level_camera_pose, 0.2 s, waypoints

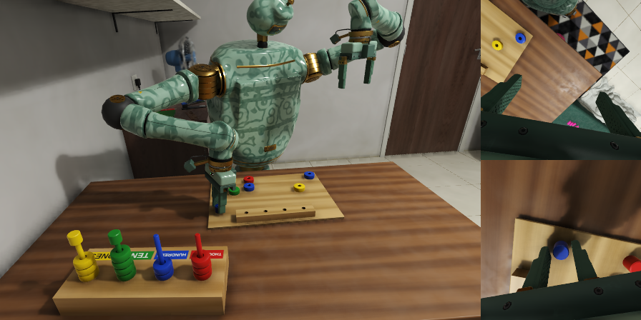R -87 449 662, -11 99 -6, -48 0 88, 32. L 367 155 905, 1 100 0, 87 0 49, 110. Camera 477, -2 42 91, 100 5 0
R478612416489599494452500588032 L592539476501600500587500549110

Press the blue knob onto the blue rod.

R478613416489599494452500588032
